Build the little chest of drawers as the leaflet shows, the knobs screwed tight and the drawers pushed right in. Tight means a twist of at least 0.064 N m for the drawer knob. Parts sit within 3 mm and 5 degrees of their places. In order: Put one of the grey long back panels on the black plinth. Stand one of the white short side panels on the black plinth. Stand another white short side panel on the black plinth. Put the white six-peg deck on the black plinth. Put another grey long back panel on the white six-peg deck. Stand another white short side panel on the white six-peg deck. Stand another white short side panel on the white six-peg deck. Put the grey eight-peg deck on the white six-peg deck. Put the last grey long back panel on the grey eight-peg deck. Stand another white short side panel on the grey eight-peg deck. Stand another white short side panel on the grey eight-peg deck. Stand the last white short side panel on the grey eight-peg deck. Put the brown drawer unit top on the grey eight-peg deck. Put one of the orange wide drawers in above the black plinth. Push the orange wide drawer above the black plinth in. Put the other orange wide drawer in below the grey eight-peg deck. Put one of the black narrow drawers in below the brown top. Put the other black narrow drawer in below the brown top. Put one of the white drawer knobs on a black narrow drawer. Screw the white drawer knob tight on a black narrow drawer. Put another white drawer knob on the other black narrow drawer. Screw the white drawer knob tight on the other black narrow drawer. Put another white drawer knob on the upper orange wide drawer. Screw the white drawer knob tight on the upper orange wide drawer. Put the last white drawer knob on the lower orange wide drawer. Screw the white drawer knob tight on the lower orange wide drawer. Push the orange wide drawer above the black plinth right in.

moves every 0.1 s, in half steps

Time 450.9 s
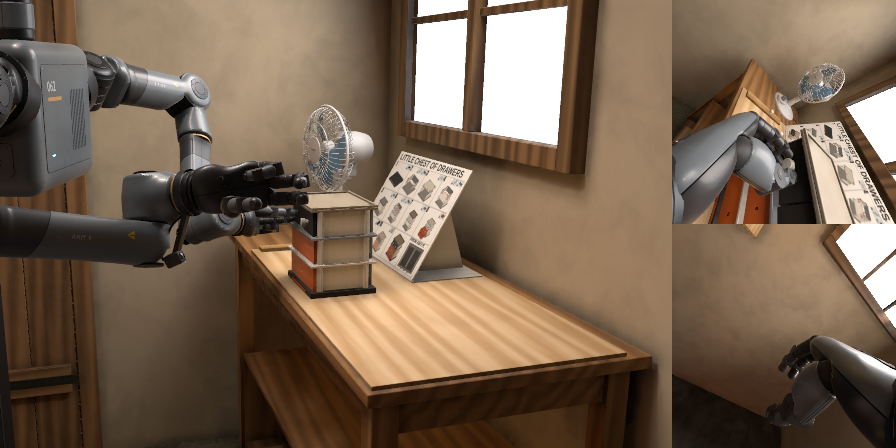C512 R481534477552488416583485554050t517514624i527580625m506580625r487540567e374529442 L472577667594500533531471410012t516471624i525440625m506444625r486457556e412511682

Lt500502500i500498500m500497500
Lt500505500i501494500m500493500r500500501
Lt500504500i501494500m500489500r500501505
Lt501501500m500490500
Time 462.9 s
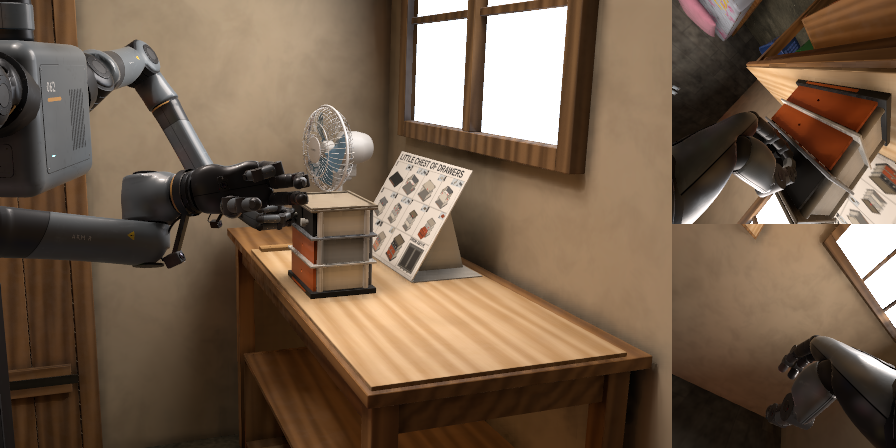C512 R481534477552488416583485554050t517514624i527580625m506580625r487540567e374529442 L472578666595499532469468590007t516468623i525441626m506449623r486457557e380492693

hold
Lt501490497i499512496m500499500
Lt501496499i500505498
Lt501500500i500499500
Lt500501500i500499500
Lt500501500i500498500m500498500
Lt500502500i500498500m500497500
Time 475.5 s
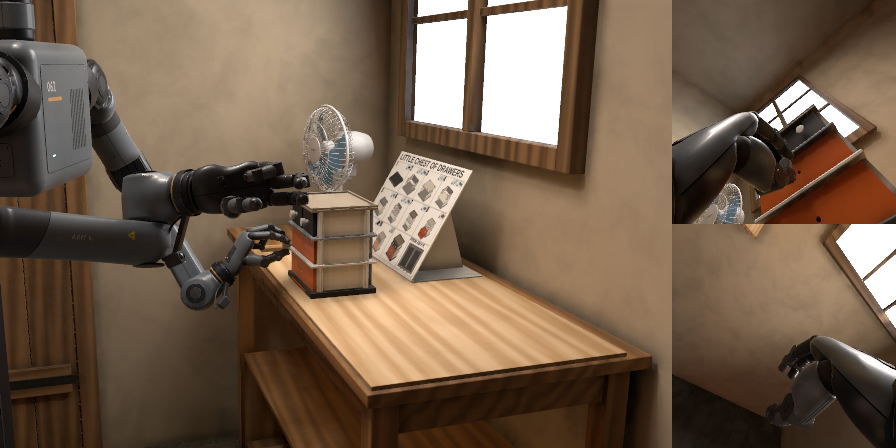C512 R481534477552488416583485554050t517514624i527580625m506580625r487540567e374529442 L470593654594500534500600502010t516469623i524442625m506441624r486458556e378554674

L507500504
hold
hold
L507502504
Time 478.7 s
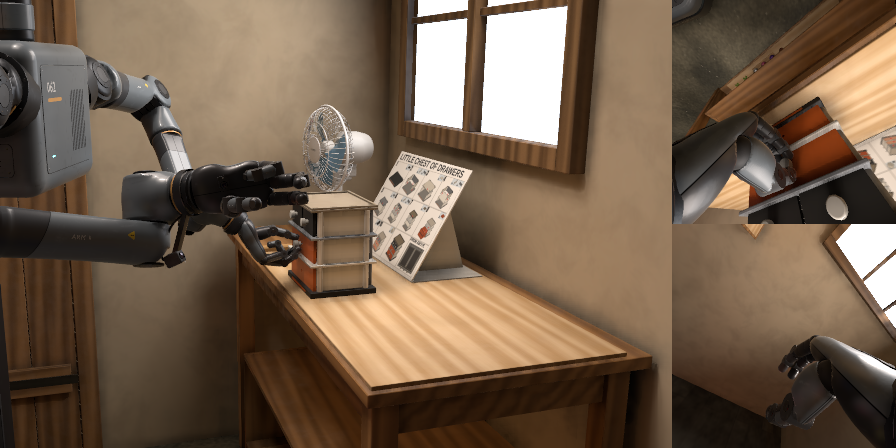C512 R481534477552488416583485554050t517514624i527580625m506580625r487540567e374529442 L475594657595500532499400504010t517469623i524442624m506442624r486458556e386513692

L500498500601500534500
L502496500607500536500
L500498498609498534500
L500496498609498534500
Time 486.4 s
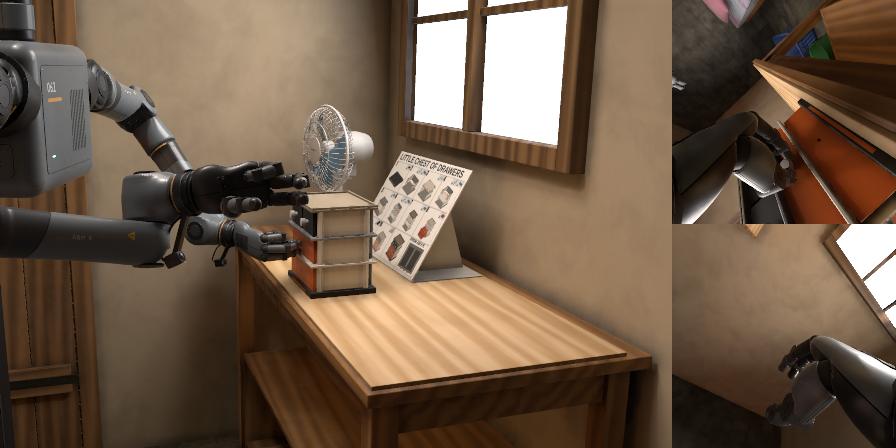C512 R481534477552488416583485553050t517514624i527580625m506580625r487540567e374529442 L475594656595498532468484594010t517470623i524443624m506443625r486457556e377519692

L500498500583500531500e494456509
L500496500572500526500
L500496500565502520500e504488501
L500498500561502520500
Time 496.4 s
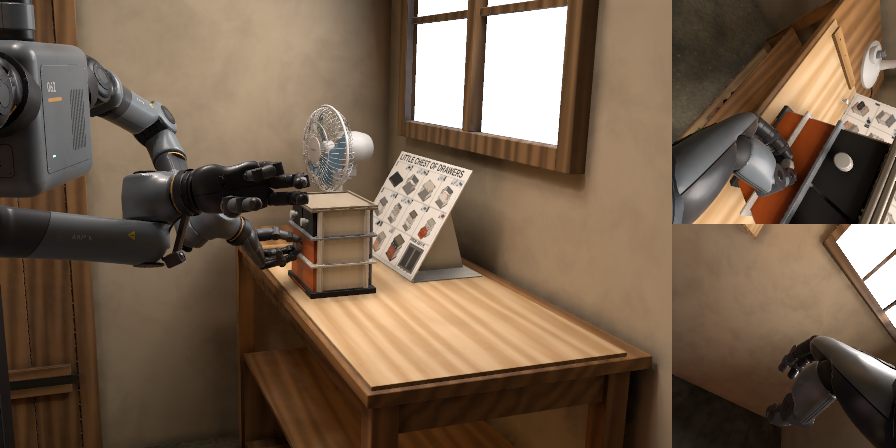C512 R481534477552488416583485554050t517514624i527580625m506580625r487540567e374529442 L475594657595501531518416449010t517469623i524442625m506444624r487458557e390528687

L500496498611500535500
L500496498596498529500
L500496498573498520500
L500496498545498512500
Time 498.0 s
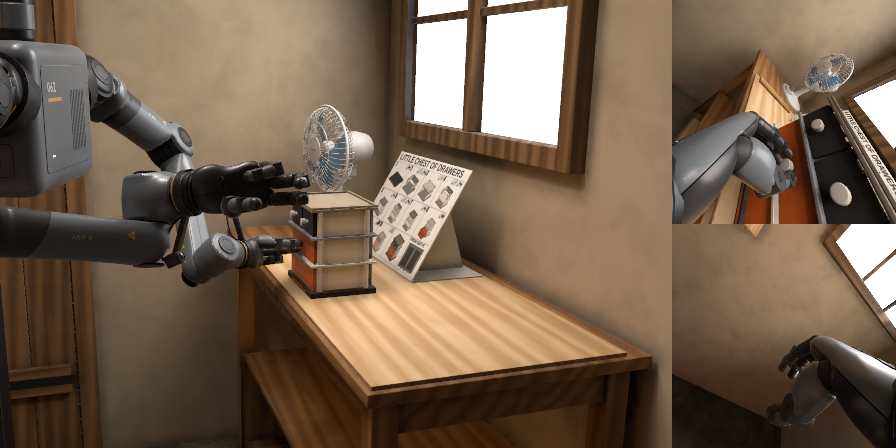C512 R481534477552488416583485554050t517514624i527580625m506580625r487540567e374529442 L475593657595500532531471409018t516474624i525439625m506440624r486457557e402540676

Lt500502500m500491500r500502505
Lt500499500m500494500r500503507
Lm500498500r500502506
Lr500500504
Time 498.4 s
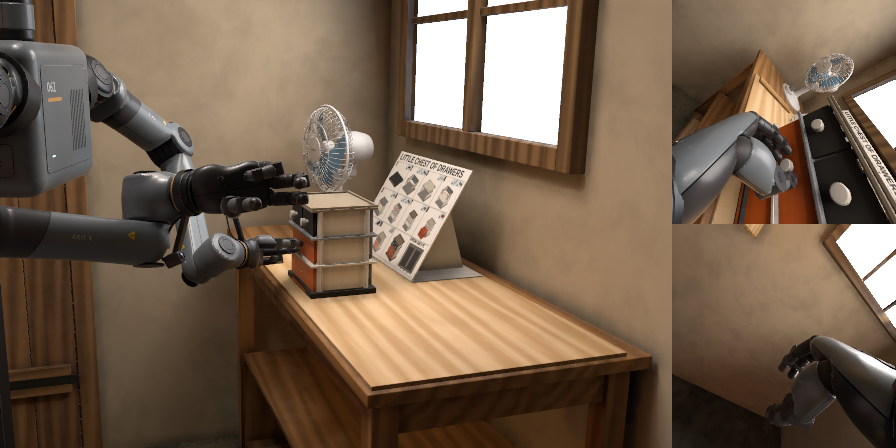C512 R481534477552488416583485554050t517514624i527580625m506580625r487540567e374529442 L475593657595500532531471409025t516474624i525433625m506433624r487460564e402540676

Lr500500503
L498500500494500499500
L492500498475500491500
L486500497452500483500
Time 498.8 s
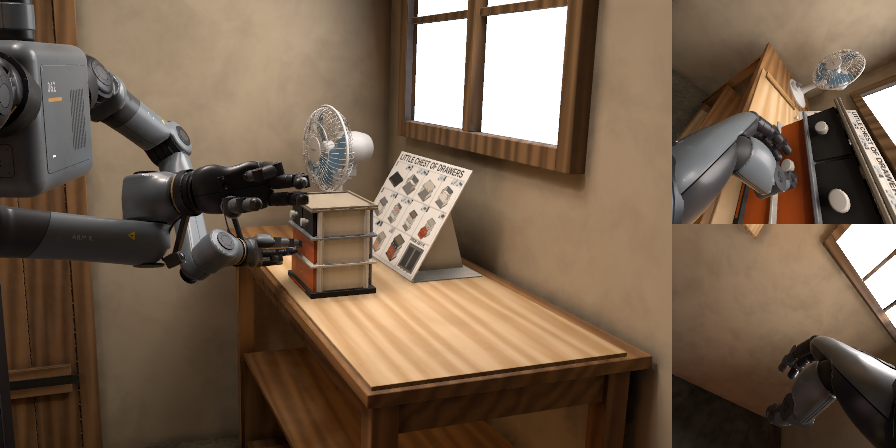C512 R481534477552488416583485554050t517514624i527580625m506580625r487540567e374529442 L474594656595500532530458414024t516474624i525433625m506433624r487460566e401539677

L486500497424500475500
L488500497403500468500e448446550
L494500499395500465500
L498502500393500464500
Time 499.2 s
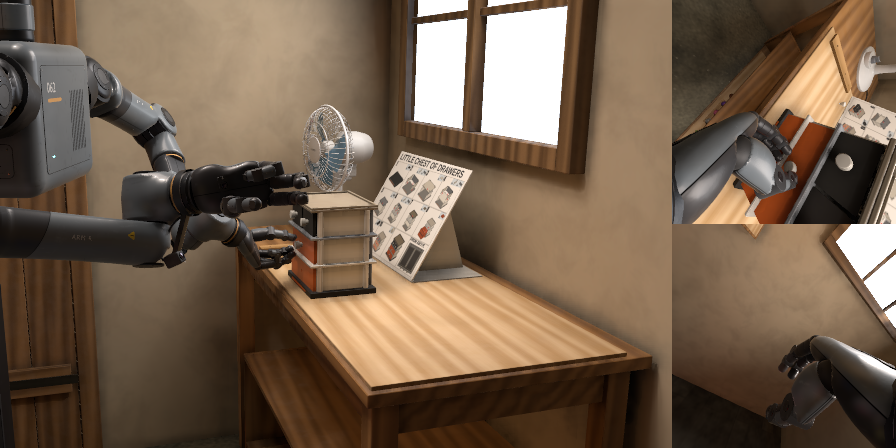C512 R481534477552488416583485554050t517514624i527580625m506580625r487540567e374529442 L473594656594499533512407465024t516474624i525433625m506433624r487460566e390529687

L500502500393502464500
L500500500397502465500
L500500500410502470500
L500500500424504475500
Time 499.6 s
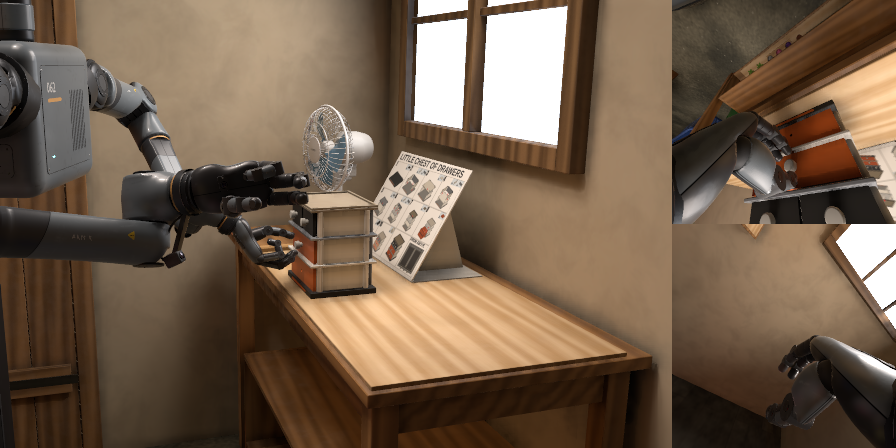C512 R481534477552488416583485554050t517514624i527580625m506580625r487540567e374529442 L473593656594499533487407535024t516474624i525433625m506433624r487460566e378517693

L500502500433504479500
L500504502439502480500
L499504504441502481500
L499504504443502481500
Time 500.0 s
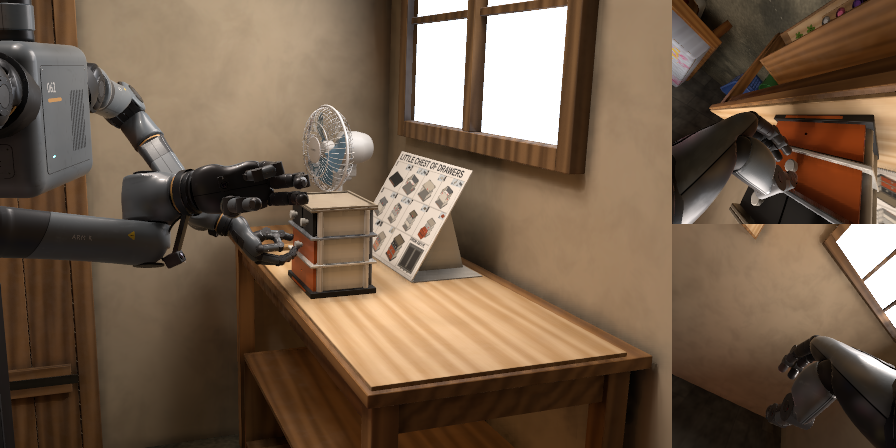C512 R481534477552488416583485554050t517514624i527580625m506580625r487540567e374529442 L473594656595500532475436573024t516474624i525433625m506433624r487460566e370517693

L500504502441502479500
L502502500430500474500
L502500498416500471500
L500500498404502469500
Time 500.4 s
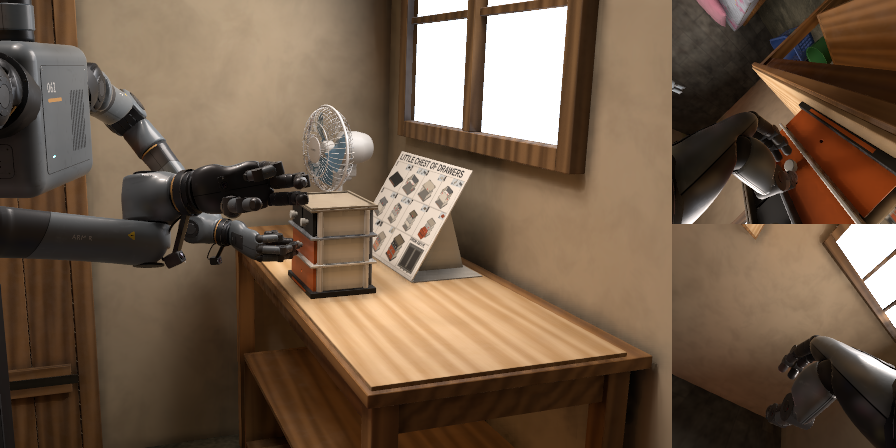C512 R481534477552488416583485554050t517514624i527580625m506580625r487540567e374529442 L473594655595499532468481593024t516474624i525433625m506433624r487460567e371521692

L500500498397502467500
L500500498393500464500
L500500498391500464500
L500500500391500464500
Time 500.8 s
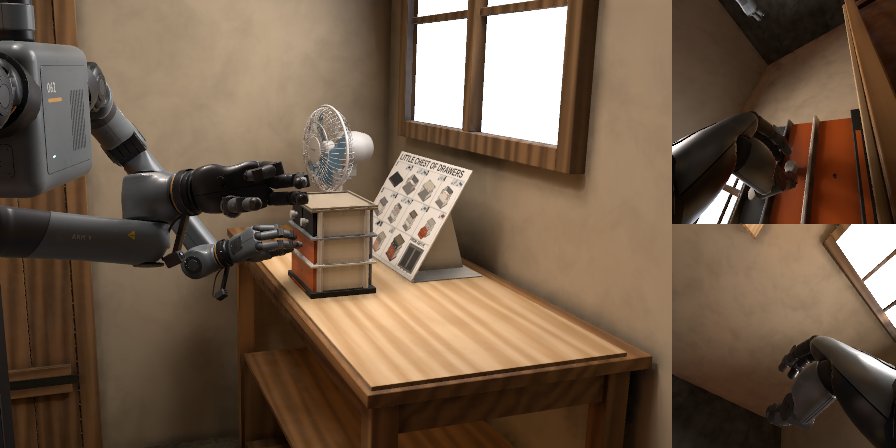C512 R481534477552488416583485554050t517514624i527580625m506580625r487540567e374529442 L473594655595500531477568570024t516474624i525433625m506433624r487460567e372539685

L500500500391498464500
L500500500391496464500
L502498500393496464500
L507498504408496470500
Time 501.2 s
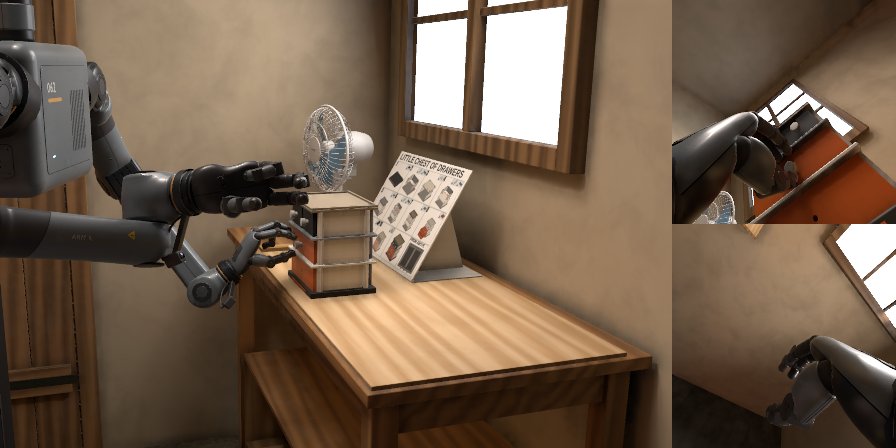C512 R481534477552488416583485554050t517514624i527580625m506580625r487540567e374529442 L473594655595500531500600499024t516474624i525433625m506433624r487460567e373557672

L513500507429496476500
L513502507458498487500
L509500504482498496500
hold
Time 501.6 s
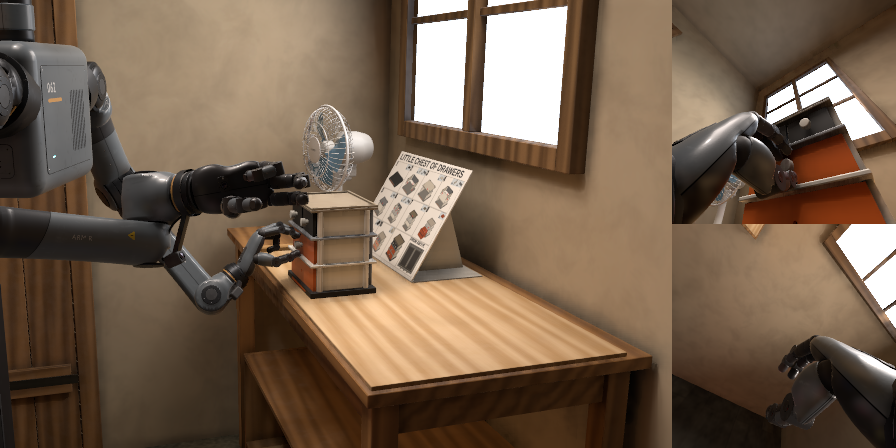C512 R481534477552488416583485554050t517514624i527580625m506580625r487540567e374529442 L475594656595500532509596473024t516474624i525433625m506433624r487460567e375562665

L502500502
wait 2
Lt500499500i500502500m500501500
Lt500495500i499506500m500505500
Li499506500
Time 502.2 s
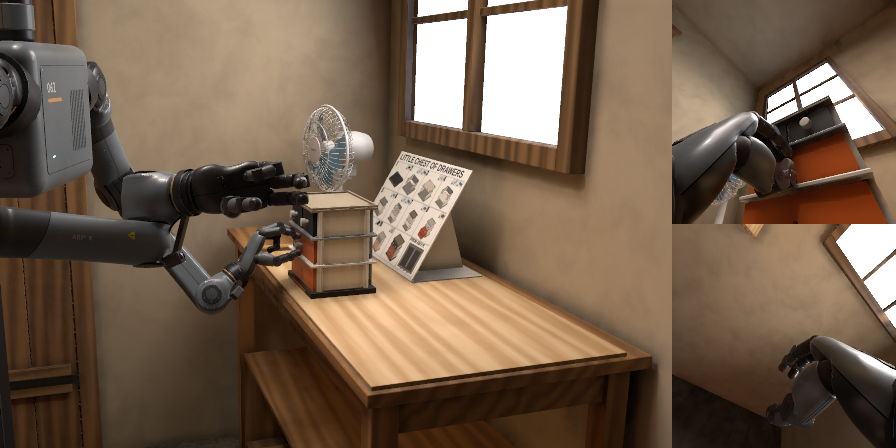C512 R481534477552488416583485554050t517514624i527580625m506580625r487540567e374529442 L475594656594501533509596473021t516472624i525435625m506434625r487460567e375562665

Lt500495500i499507499m500505500
Lt501501500i499507500m500505500
Lm500505500
Li500500499m500505500
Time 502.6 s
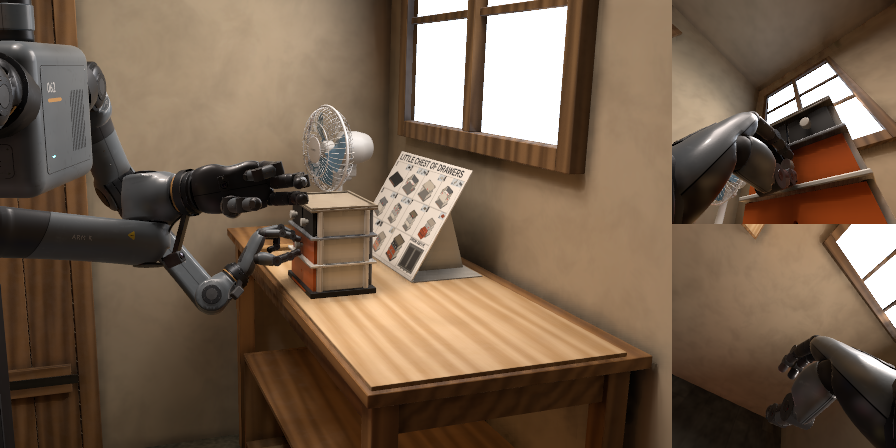C512 R481534477552488416583485554050t517514624i527580625m506580625r487540567e374529442 L475594656594500533509596473013t517472624i524442626m506442625r487460567e375562665

Li500499499m500505500
Lm500503500
Lt500495499i500505499m500501499
Lt500491498i499507499m500503498r500500497
L500502498516500503500
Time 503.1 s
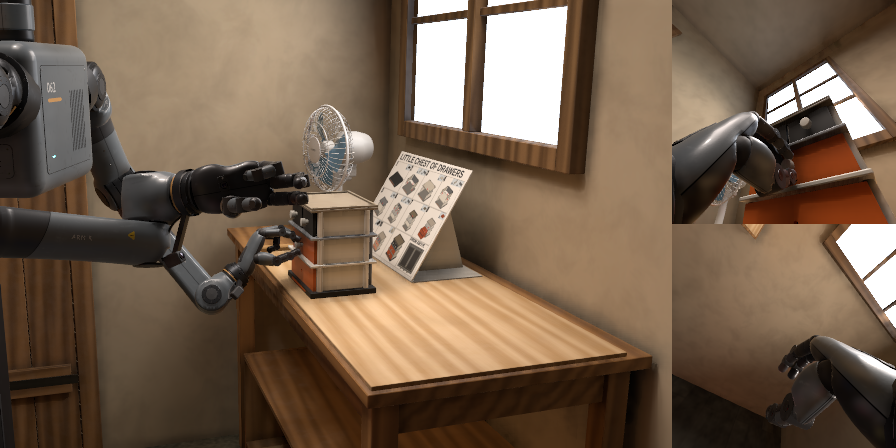C512 R481534477552488416583485554050t517514624i527580625m506580625r487540567e374529442 L475594656594500533509596473011t517470624i524442625m506443625r487460566e375562665

L500502498538500512500r500500497
L502502500567500523500r500500497
L502502500592502530500t501492498i499507498m500504498r500500497
L500502500605502535500t501491498m500505498r500500497
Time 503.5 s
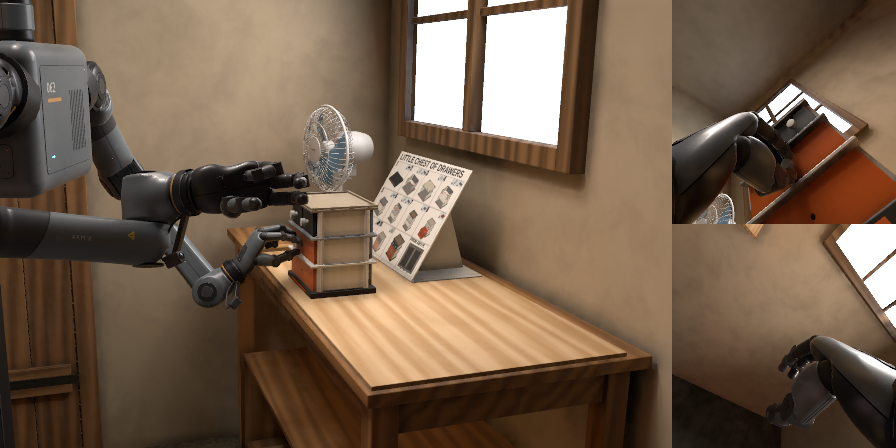C512 R481534477552488416583485554050t517514624i527580625m506580625r487540567e374529442 L475594656595500533494598519010t517470623i524443625m506443625r487460561e375555673

L502502502609500536500t501490497i499508497m500505497r500500497
L502502502609500536500
L500502502608500538500r500499498
L499502504608500538500m500504498
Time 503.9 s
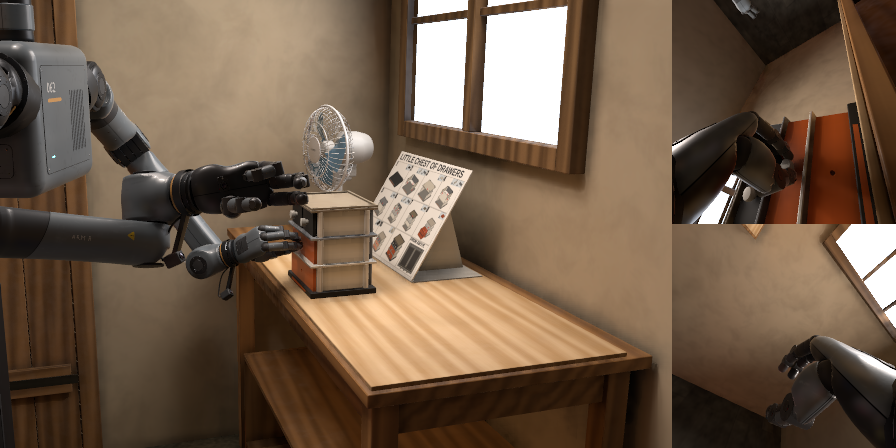C512 R481534477552488416583485554050t517514624i527580625m506580625r487540567e374529442 L476594656594499533472549582010t517470623i524443625m506444624r487460558e374537686

L499502504609502536500r500499499
L500500502601502534500
L500498502591500532500r500499499
L500498502580500528500
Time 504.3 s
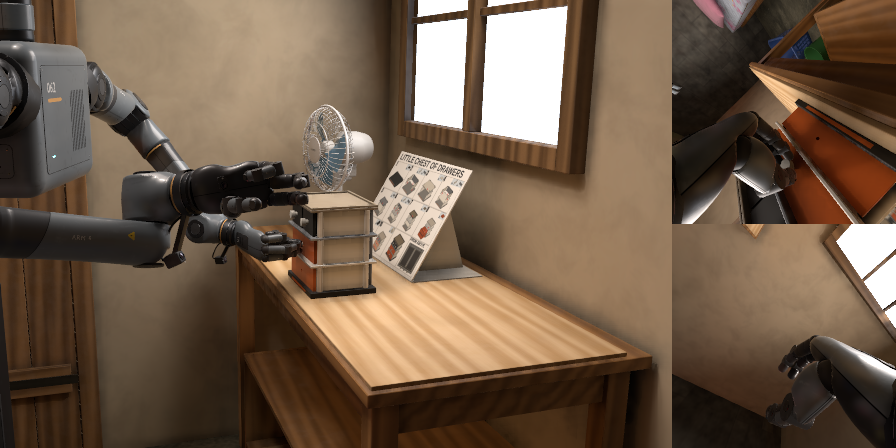C512 R481534477552488416583485553050t517514624i527580625m506580625r487540567e374529442 L476594656595499532469472591010t516470623i524443625m506443624r487458557e373520692

L502498502567502523500
L502496500557502519500
L500496500551500517500
L500498500552500515500
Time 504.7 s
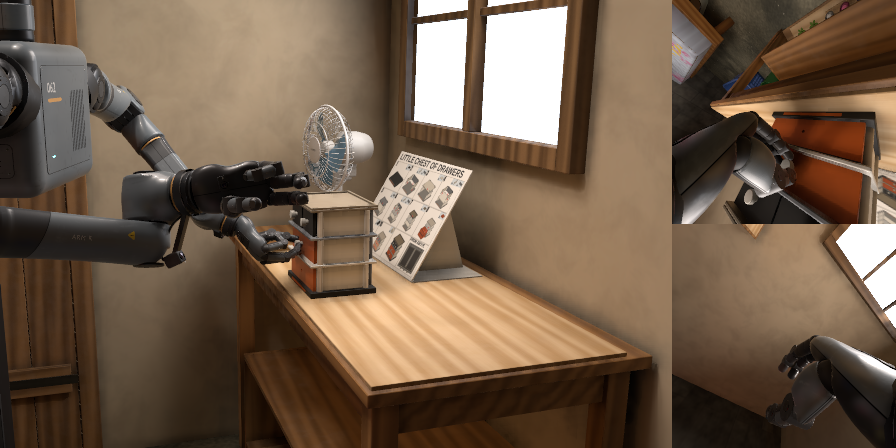C512 R481534477552488416583485554050t517514624i527580625m506580625r487540567e374529442 L476594657595500532477430568010t517470623i524443625m506443624r487458557e370519693

L502498500556500516500
L502498500563500520500
L500498502569498523500
L500498502580498526500t502490498m500504499r500499500
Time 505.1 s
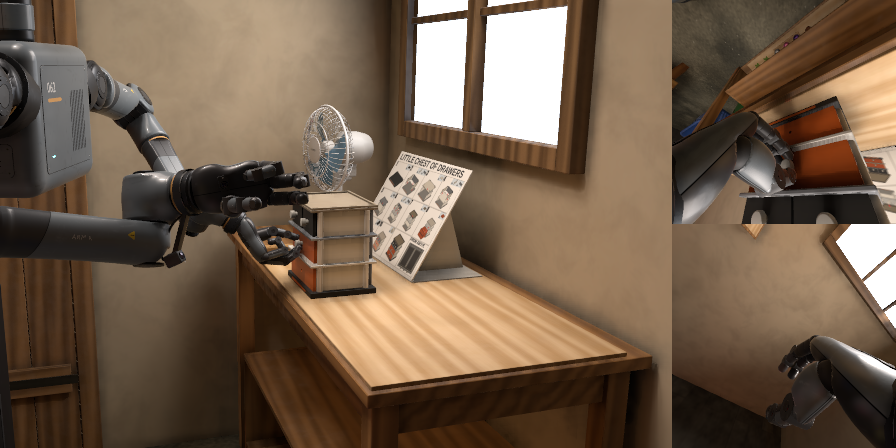C512 R481534477552488416583485554050t517514624i527580625m506580625r487540567e374529442 L476594657595499531488407536010t517470623i524443625m506443624r487458557e377518693

L502500502596500531500
L502500500605500535500
L502498500609498536500
L502496498609498534500
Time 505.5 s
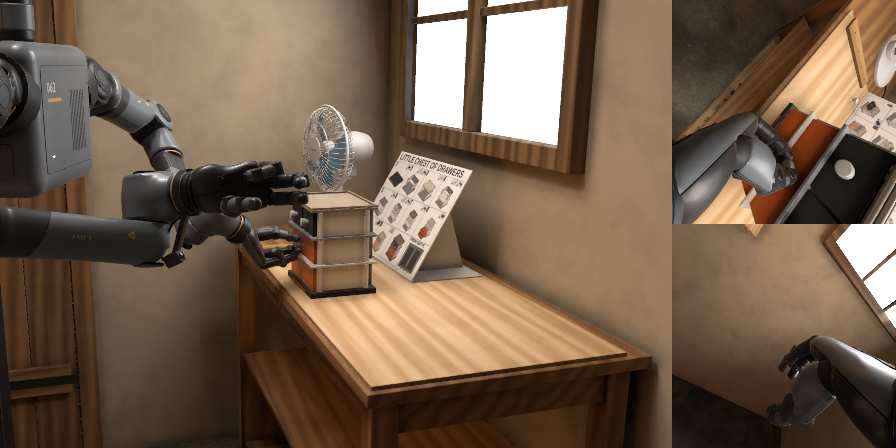C512 R481534477552488416583485554050t517514624i527580625m506580625r487540567e374529442 L476594657595501531515411458010t517470624i524443625m506444625r486457557e389529687

L500496498609498534500
L500496498596498529500
L500496498575498523500
L500496498546500512500
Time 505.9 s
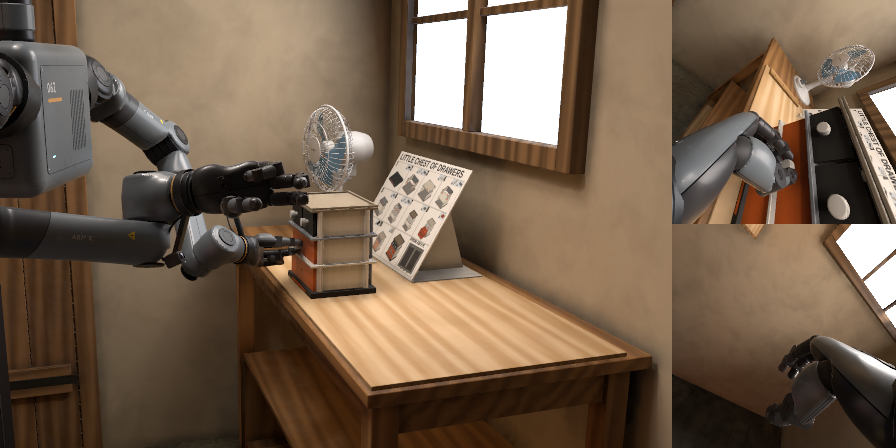C512 R481534477552488416583485554050t517514624i527580625m506580625r487540567e374529442 L475594657595501532530463412010t517470624i524443625m506444625r486457557e400539678

hold
Lt501491498m500502499
Lt501493498i499507498m500501499
Li499506498
Lt500497499i500503499m500501500
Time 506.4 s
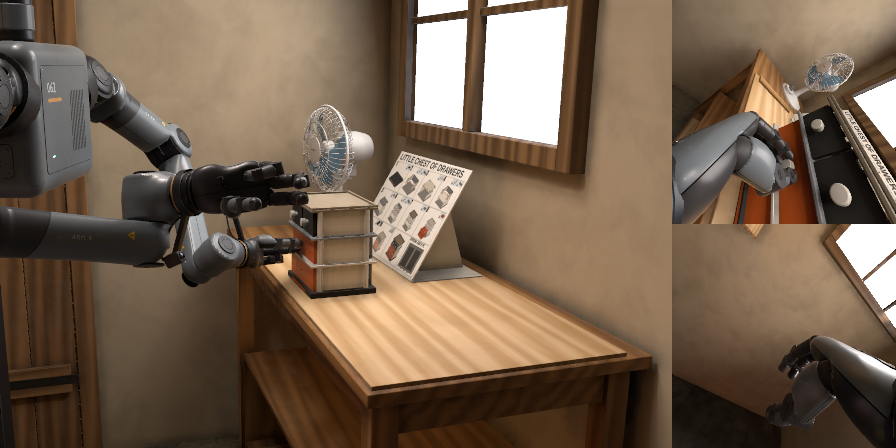C512 R481534477552488416583485554050t517514624i527580625m506580625r487540567e374529442 L475593657595500532531471409010t517470624i524443625m506443625r486457557e401540677

Lt500500501i500500499m500501500
Lt500501500i500499500m500499500
Lt500501500i500498500m500498500
Lt500502500i500498500m500497500
Lt500503500i500497500m500497500
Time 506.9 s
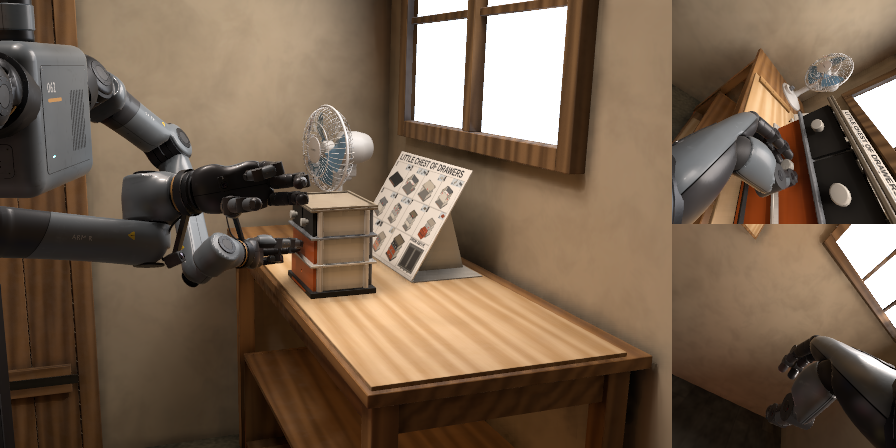C512 R481534477552488416583485554050t517514624i527580625m506580625r487540567e374529442 L475593657595500532531471409015t517472624i525441625m506441625r486457557e401540677

Lt500505500i501491500m500490500r500502504
Lt500502500i501493500r500502506
Lt500499500m500495500r500502507
Lr500501505
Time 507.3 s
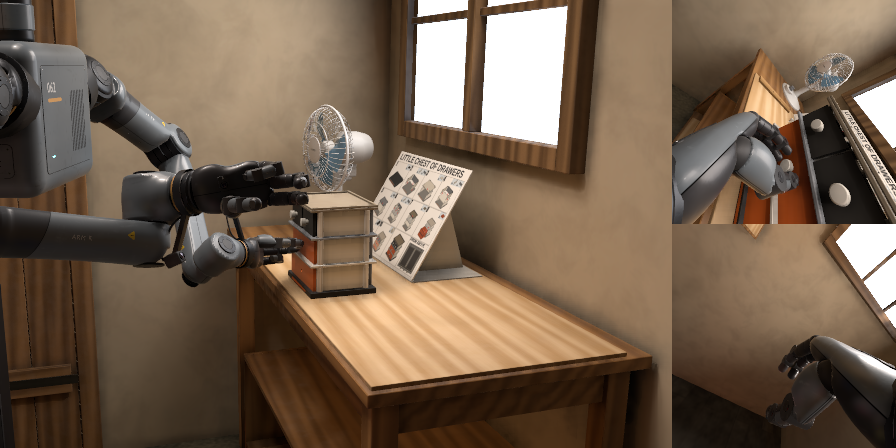C512 R481534477552488416583485554050t517514624i527580625m506580625r487540567e374529442 L475593657595500532531471409026t517475624i525433625m506432625r487459563e401540677

Lr500500504
Lr500500502
L494500499487500495500
L489500495464500488500
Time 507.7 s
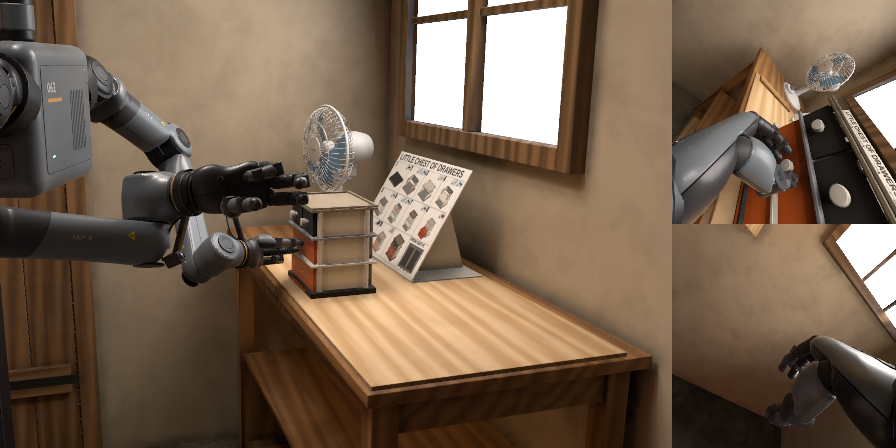C512 R481534477552488416583485554050t517514624i527580625m506580625r487540567e374529442 L475593657595500532531470410025t517474624i525433625m506432625r487460566e400540677

L486502497437500480500
L488502499410500470500e454456543
L492500500397500465500e446438550
L496500499393500466500
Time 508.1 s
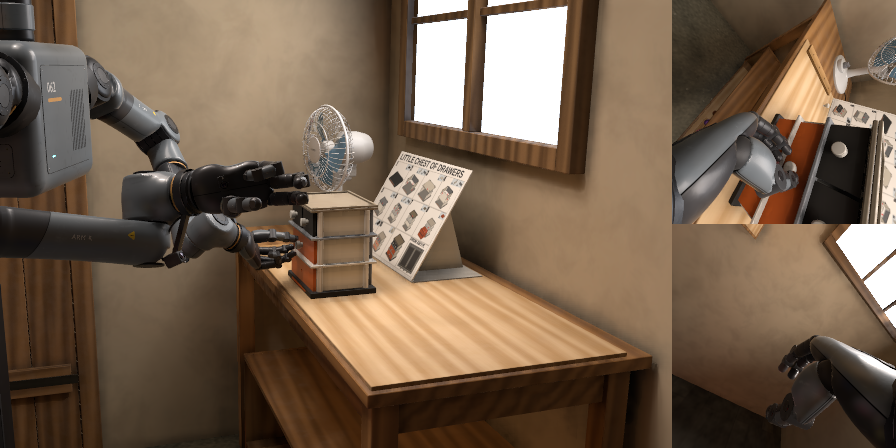C512 R481534477552488416583485554050t517514624i527580625m506580625r487540567e374529442 L473594656595499532517417447025t517474624i525433625m506432625r487460566e391532685

L498500500393500466500
L500500500395502465500
L500500500404502469500
L498502500418502474500
